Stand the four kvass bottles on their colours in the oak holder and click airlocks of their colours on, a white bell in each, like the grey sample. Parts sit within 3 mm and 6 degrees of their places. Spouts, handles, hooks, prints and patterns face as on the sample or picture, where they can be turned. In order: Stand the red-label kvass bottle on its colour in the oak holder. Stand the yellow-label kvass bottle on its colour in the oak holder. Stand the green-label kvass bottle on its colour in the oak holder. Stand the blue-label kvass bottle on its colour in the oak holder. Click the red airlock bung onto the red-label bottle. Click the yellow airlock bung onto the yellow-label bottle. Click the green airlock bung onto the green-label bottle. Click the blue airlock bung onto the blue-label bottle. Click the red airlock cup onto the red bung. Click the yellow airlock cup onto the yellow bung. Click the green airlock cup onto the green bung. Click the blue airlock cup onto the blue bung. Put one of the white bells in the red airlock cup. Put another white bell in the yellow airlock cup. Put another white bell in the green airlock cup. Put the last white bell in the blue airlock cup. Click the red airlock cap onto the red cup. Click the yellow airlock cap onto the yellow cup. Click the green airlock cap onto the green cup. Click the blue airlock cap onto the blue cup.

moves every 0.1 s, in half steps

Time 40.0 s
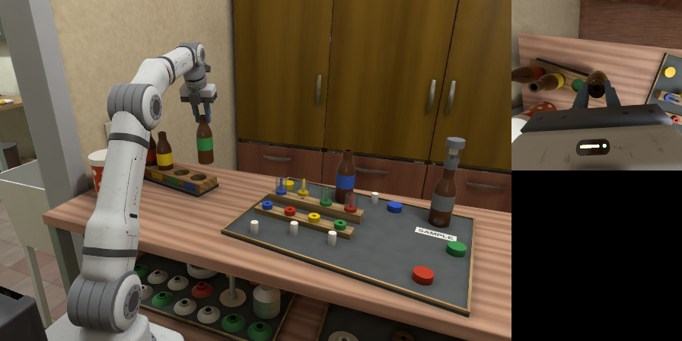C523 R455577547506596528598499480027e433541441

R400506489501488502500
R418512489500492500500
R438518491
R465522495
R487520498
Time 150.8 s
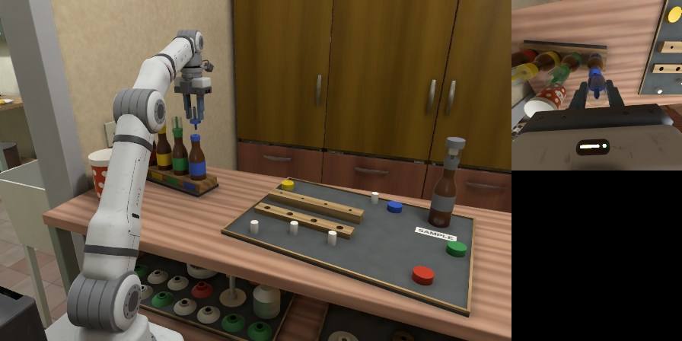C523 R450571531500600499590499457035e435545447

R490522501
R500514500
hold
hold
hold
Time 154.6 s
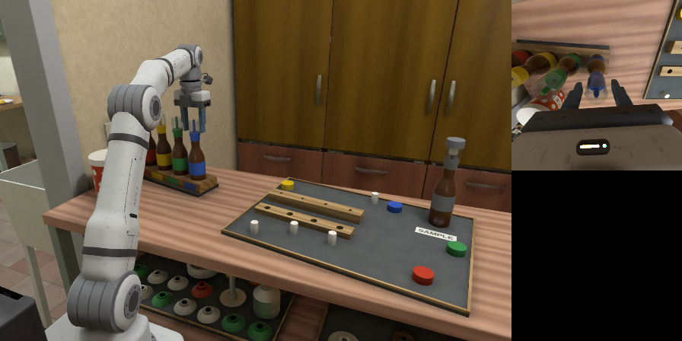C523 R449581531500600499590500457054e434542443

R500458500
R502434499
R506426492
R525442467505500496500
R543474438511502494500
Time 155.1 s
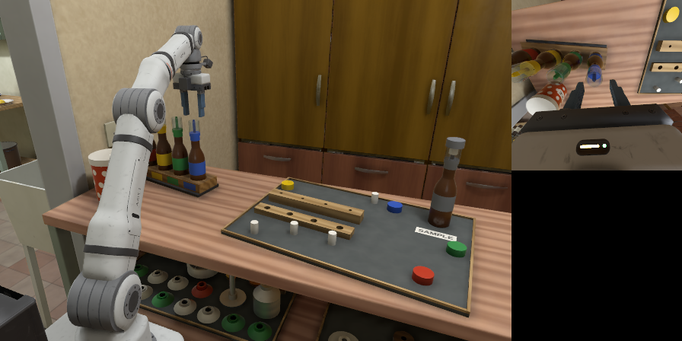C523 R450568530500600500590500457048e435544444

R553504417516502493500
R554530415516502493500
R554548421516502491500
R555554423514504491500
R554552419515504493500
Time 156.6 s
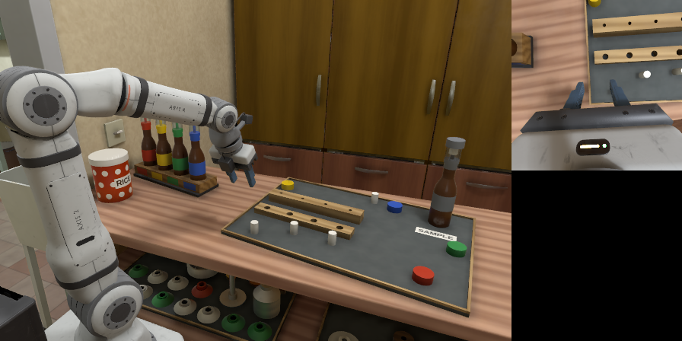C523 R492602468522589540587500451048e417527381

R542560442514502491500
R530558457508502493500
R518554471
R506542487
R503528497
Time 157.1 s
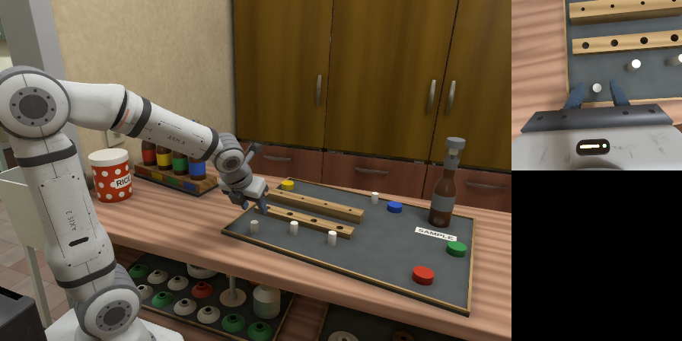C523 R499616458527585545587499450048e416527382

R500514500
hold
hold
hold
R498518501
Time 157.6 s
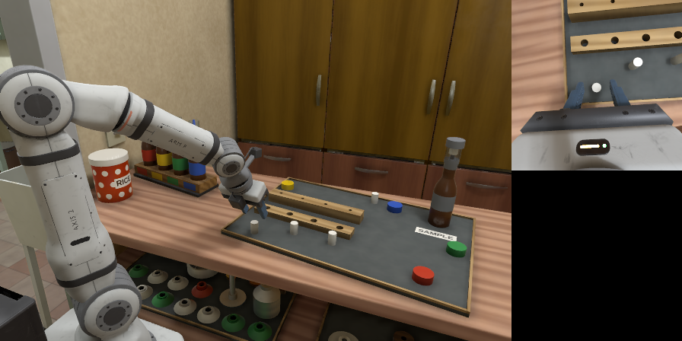C523 R499618458527585545587499450048e417527383

R496534499
R497536499
R500524500
hold
hold
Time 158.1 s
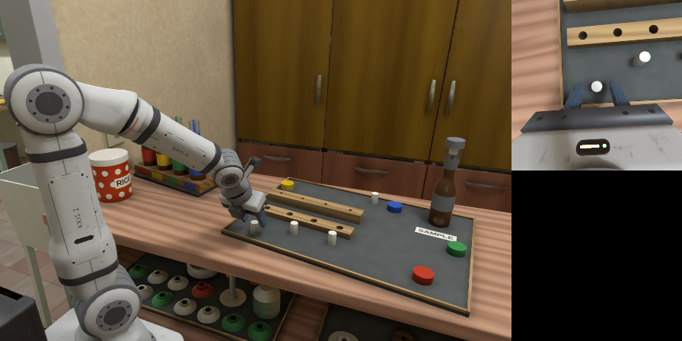C523 R498625458527585545587499450048e420526385

hold
hold
R500500500
R500500500500500500467
hold
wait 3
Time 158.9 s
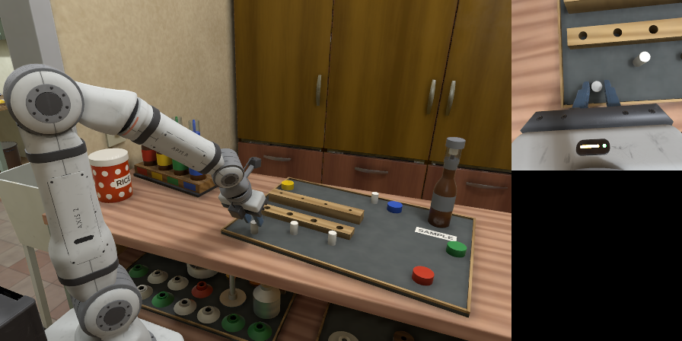C523 R498625458527585545587499450022e420526385

hold
hold
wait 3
R500480500
R497458503
R487436511
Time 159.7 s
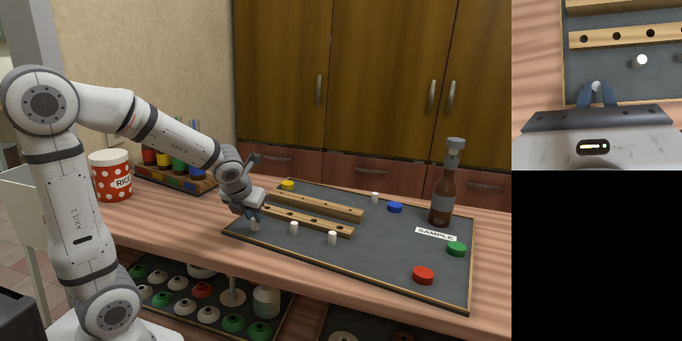C523 R498621459527585545587499450019e418526383

R476424523
R458422539500494500500
R444426554501488502500
R431438565501484502500
R424448571501484502500
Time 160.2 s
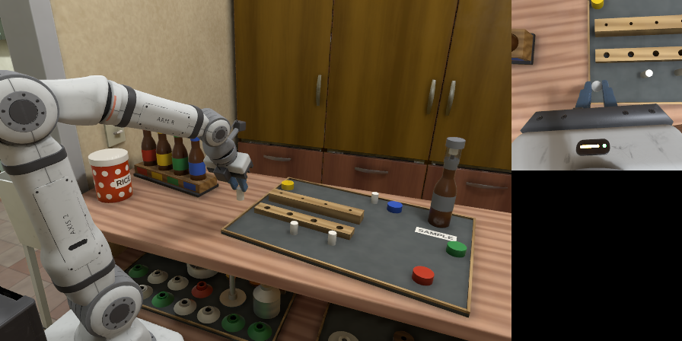C523 R489604467524585546589499454019e413528376

R418456571500484500500
R416460572502484499500
R415462570503484501500
R416462572501484502500
R416462572501484502500
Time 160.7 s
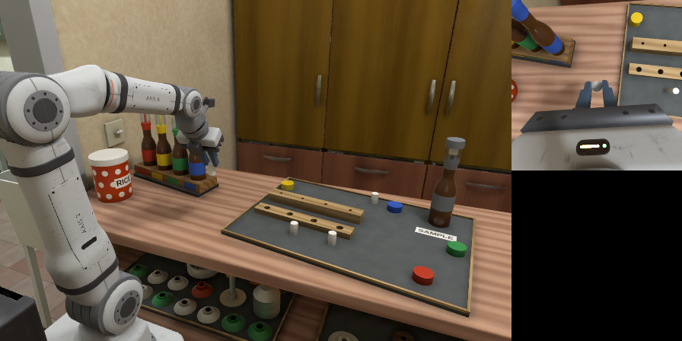C523 R466591487518585549595499468019e419527375

R414462572501486502500
R415462570501486502500
R415462570501484502500
R419462573501484502500
R419462573500484500500
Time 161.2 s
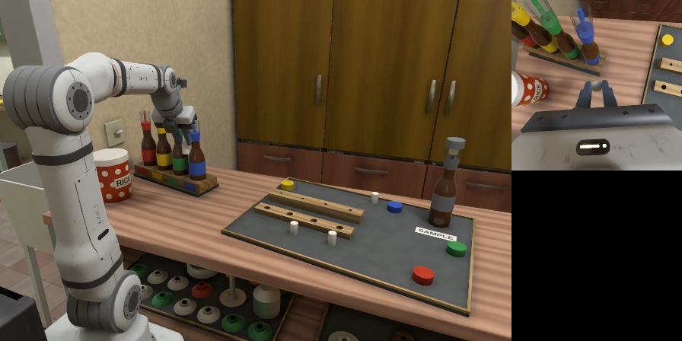C523 R445581505511585551598500480019e424526384

R419462575500484500500
R422460576501484502500
R424460577501484502500
R427462579503486501500
R429462580502486499500
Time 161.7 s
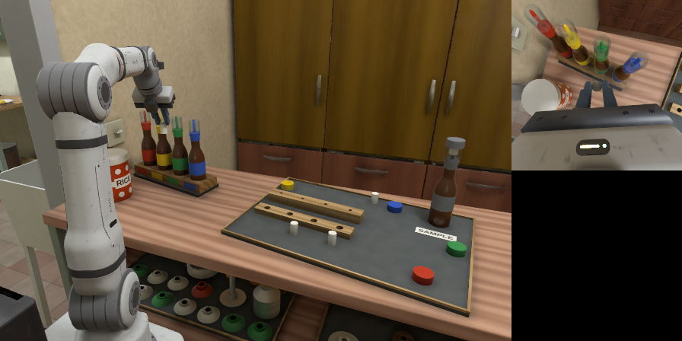C523 R425571524504585552600500493019e425527402

R432460581500484500500
R435460584501484502500
R439462589501486502500
R444464592502486499500
R449466595502484499500
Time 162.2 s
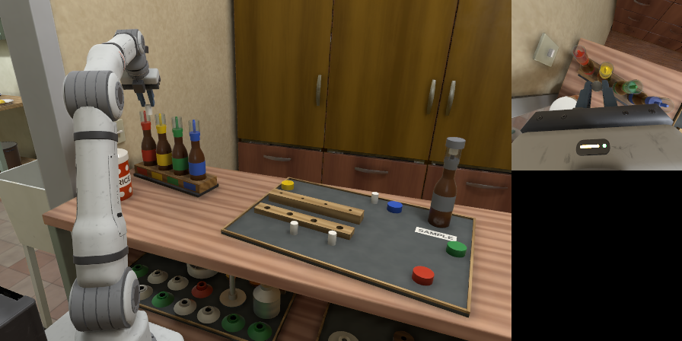C523 R409561546497586551600500506019e420534428

R455474593503484501500
R461484586501486502500
R467506567
R476524550
R489526525
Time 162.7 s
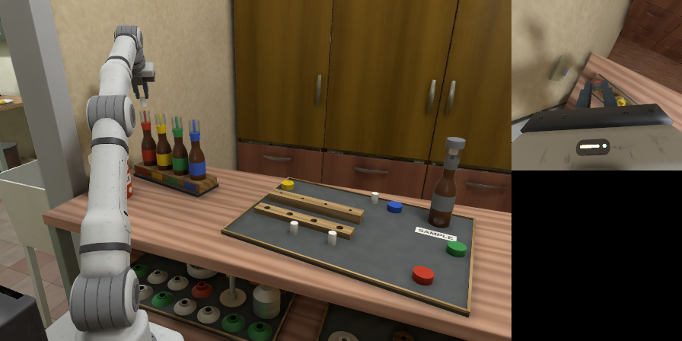C523 R399559565492586551599500515019e415551454

R498520507
R502512499
hold
hold
hold
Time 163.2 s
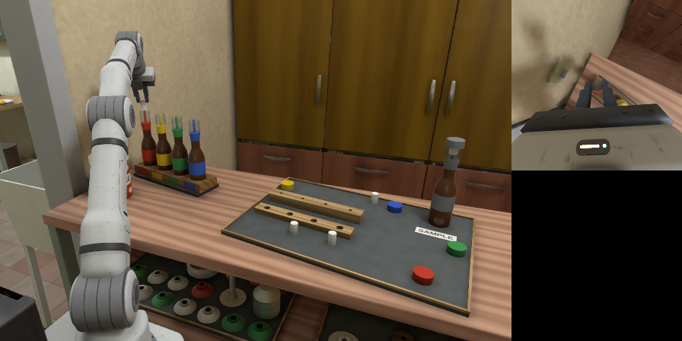C523 R399562567492585551599500515019e415550453

hold
R501502496
R502506493
R502508493
R501508497
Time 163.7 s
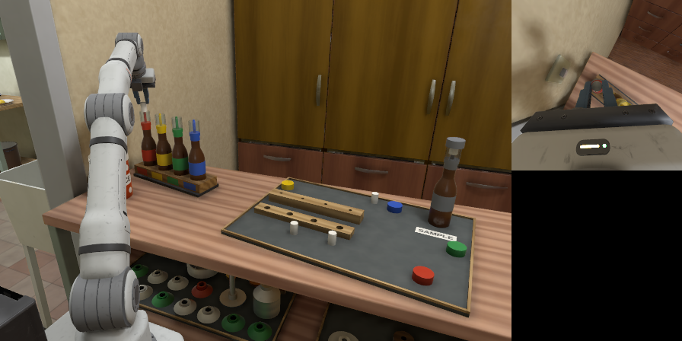C523 R399564566492585551599500515019e416548451

R500512500
R500512500
R501512497
R499510498
R500512500
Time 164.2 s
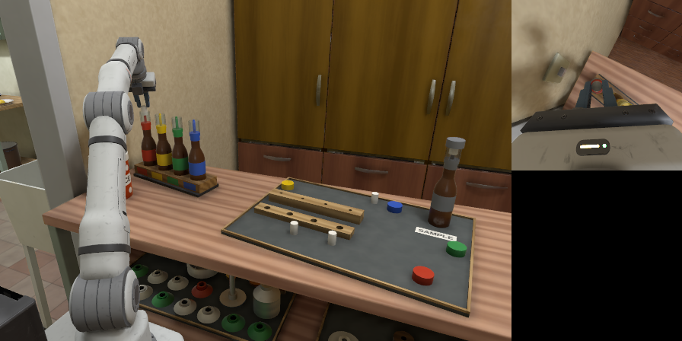C523 R399567566492585551599500515019e416547450

R500510500
R500510500
R500510500
R500508500
hold
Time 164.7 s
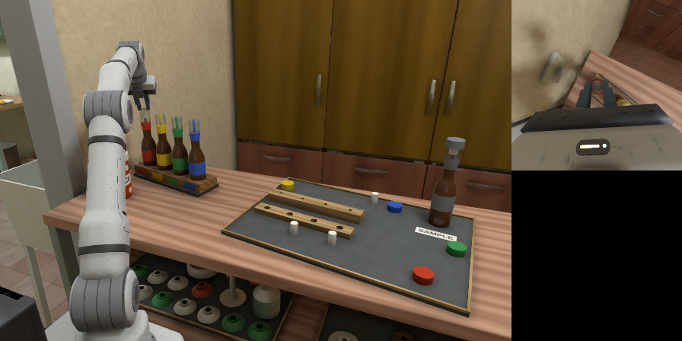C523 R399569566492585551599500515019e416546449

hold
R499500498500500500528
hold
hold
hold
hold
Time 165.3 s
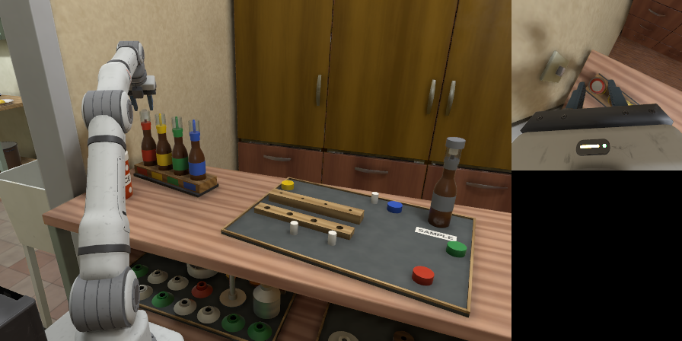C523 R399570566492585551599500515042e416546448

hold
hold
hold
R501480497
R504462488
R514464460
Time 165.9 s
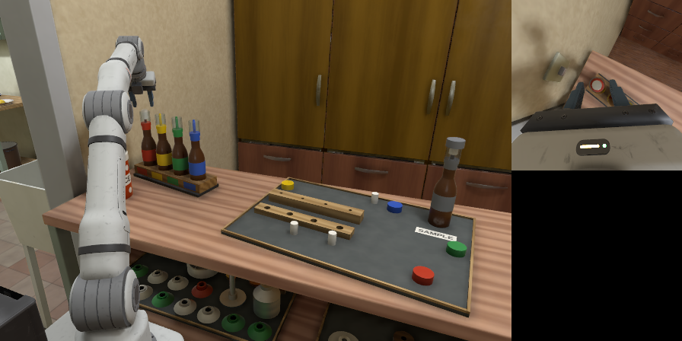C523 R400565565492585551599500515047e416546449

R525478429
R534494405500504500500
R537508395497510499500
R542524396496514499500
R549528400496514499500
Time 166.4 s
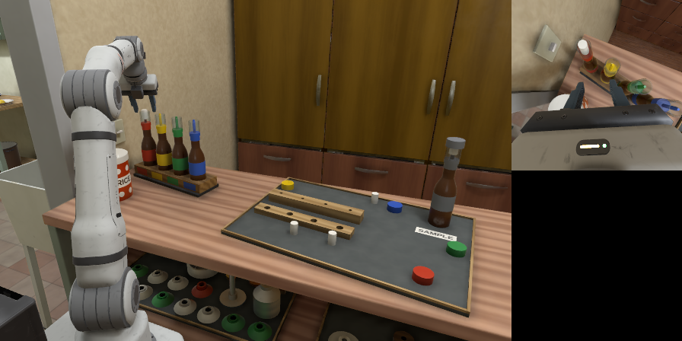C523 R408566543495586551600500509047e421532423

R559530403497514499500
R564530407497514499500
R570532412496514499500
R576532416496514499500
R582530423496512499500
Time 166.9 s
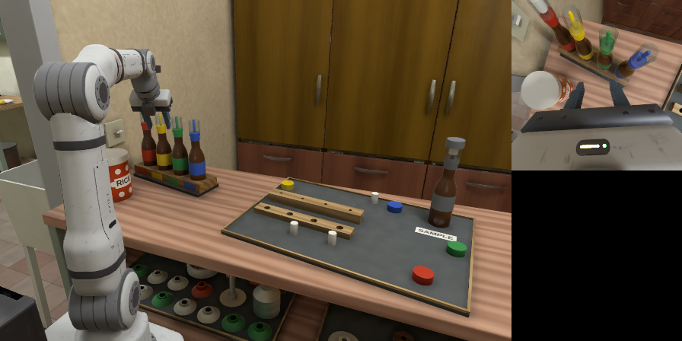C523 R427575517502587549600500496047e425527398

R583530426496512499500
R586532430496514499500
R590532433496514499500
R595530437496514499500
R596532441496514501500
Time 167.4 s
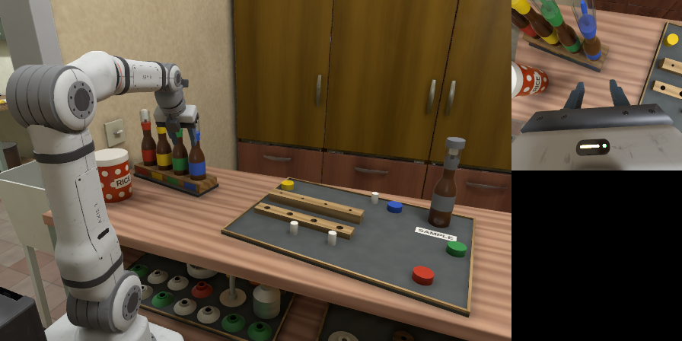C523 R450583500507588546599500485047e424526384

R597532443496514501500
R600532444497514499500
R600530446497514499500
R601530448496514499500
R601530450496514499500
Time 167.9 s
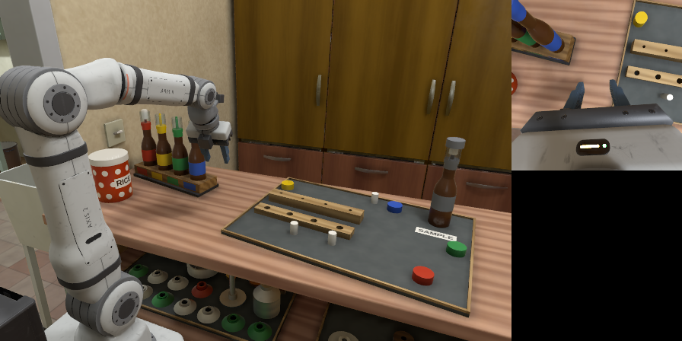C523 R475591486512590543596500473047e421526382

R604532451497514499500
R603532449497514499500
R603532449496514499500
R601532450496514499500
R601532448496516501500
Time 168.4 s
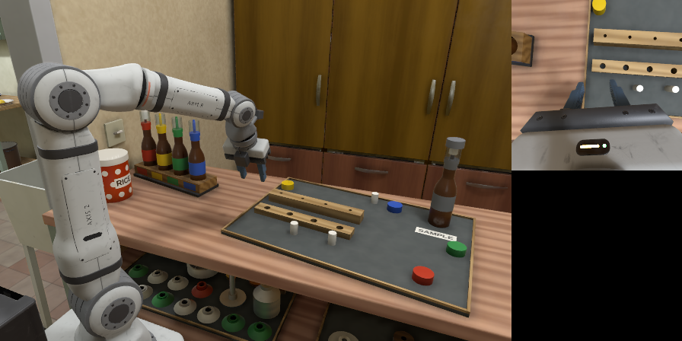C523 R500600473516591539592500461047e424526388

R600532444498514501500
R597536443497514499500
R588542448497514499500
R576546454496514501500
R556550465
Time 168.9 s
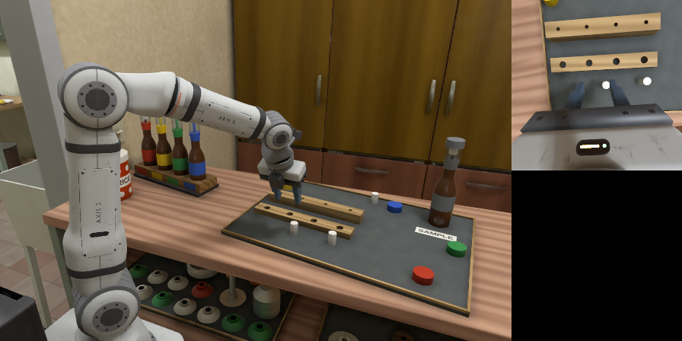C523 R522610459520592535587500451047e434527394

R537550477
R517540488
R505528496
hold
R498504501
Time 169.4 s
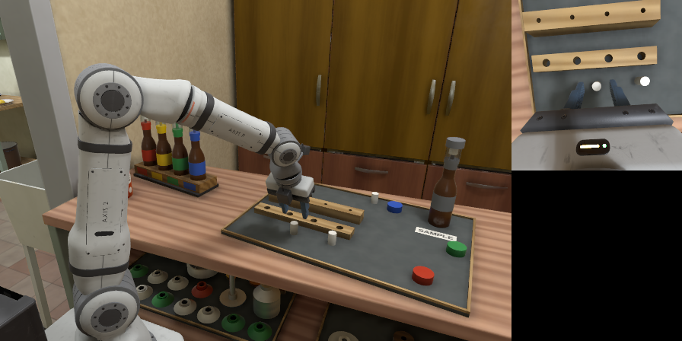C523 R526618457520592535587500451047e440527397

hold
R500500500
R500502500
R500518500
R499536503
R499538503
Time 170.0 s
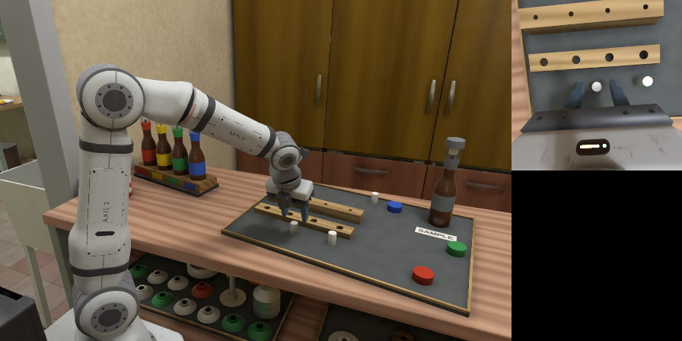C523 R526621457520592535587500451047e441528397

R498526501
R497512499
hold
hold
hold
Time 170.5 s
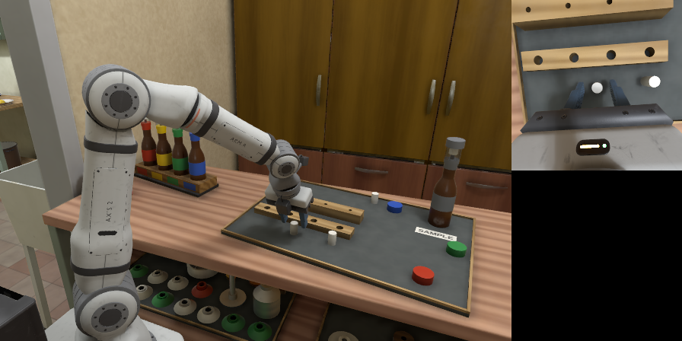C523 R525625458520592535587500451047e442528398

R500498500500502500468
hold
hold
hold
hold
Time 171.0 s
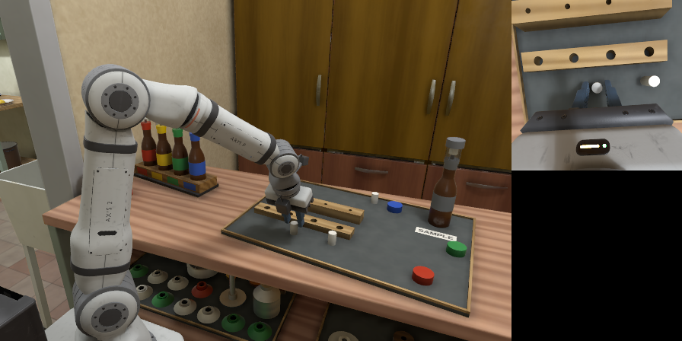C523 R525625458520592534586500450024e442528398

hold
hold
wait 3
R498480501
R495458504
R482438514
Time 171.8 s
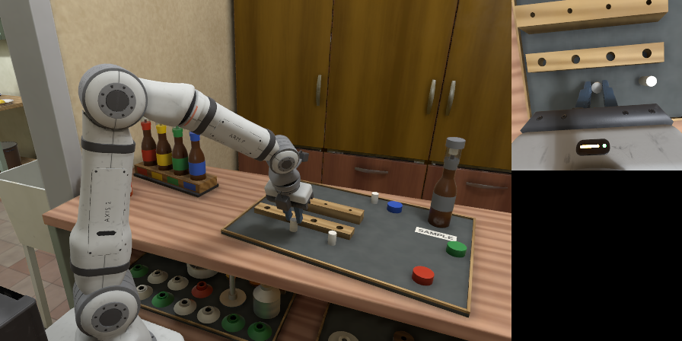C523 R525622458520592534586500450020e440528397

R466430526500498500500
R447428543500494500500
R431434554500490500500
R421442560500488500500
R415450561500486500500
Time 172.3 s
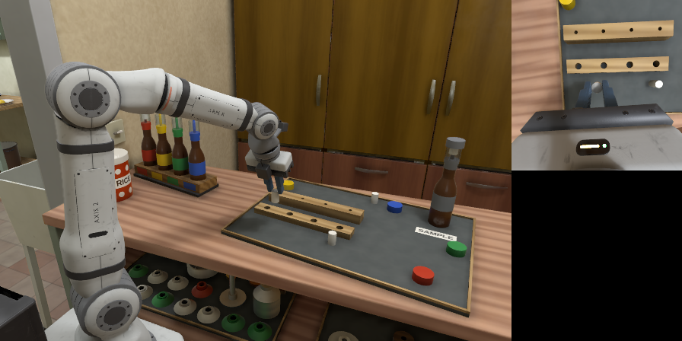C523 R511604469519592535589499455020e430526393

R413454562501486502500
R410456561501486502500
R410456561501488502500
R410456561501488502500
R410456561501488502500
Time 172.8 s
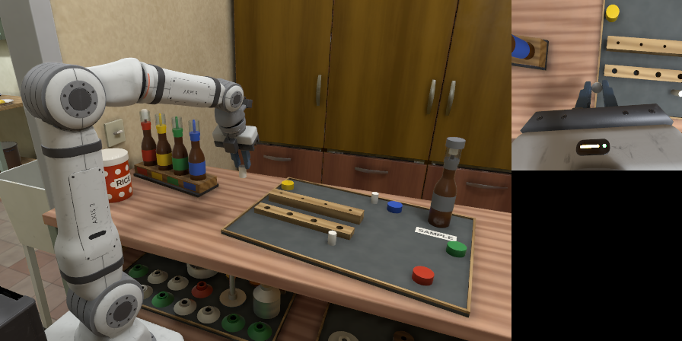C523 R488592484515592537594499465020e425526389

R410456561500486500500
R412456560502486499500
R413456562503486501500
R414456564501486502500
R414456566501488502500
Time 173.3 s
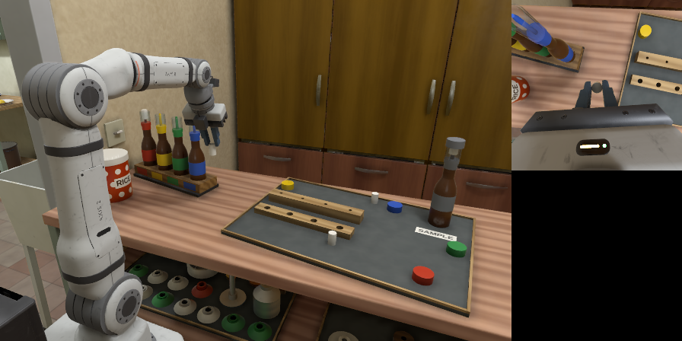C523 R468582498511592539597499475020e426526392

R414456566501488502500
R417456567501486502500
R419456568500486500500
R421456572500488500500
R423456574501488502500
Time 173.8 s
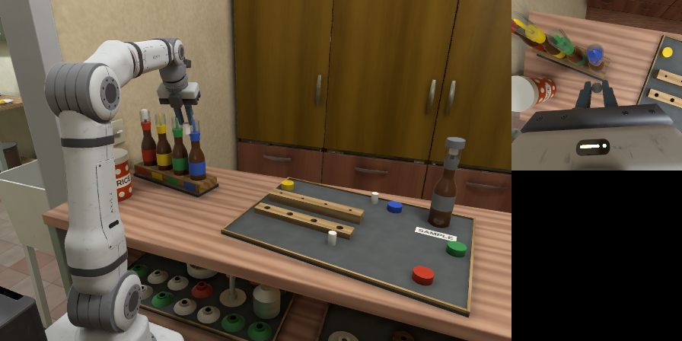C523 R445569517506592539599499487020e427527404

R426456577501486502500
R429456580501486502500
R431458584500488500500
R436460586502488499500
R441464589503488501500
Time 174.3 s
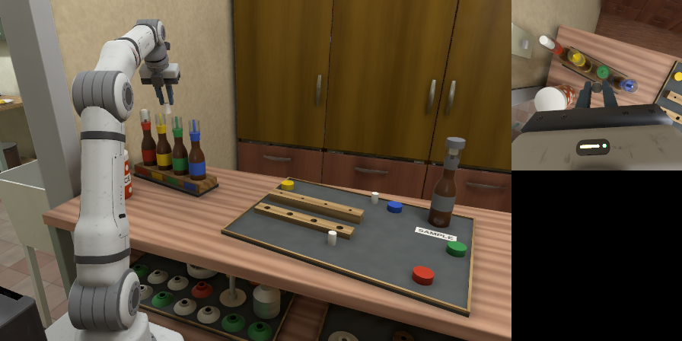C523 R428559536502592539600499497020e425534428

R446478587501486502500
R453498583500488500500
R465524562500492500500
R480540536
R494536513
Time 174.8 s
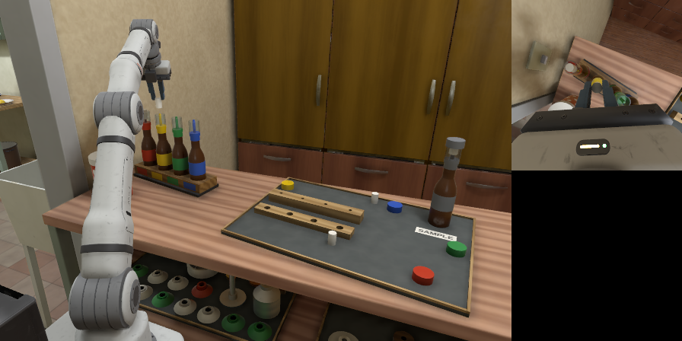C523 R416558556498592539600500506020e422547450

R499524503
R500514500
hold
hold
hold
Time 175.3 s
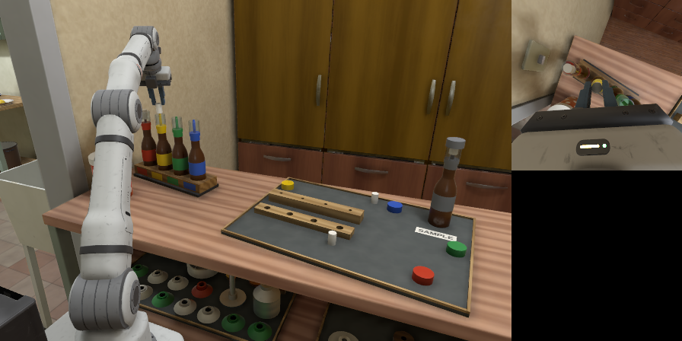C523 R416563556498592539600500506020e422546448

R500500500
R501502497
R501506496
R501508496
R501510497
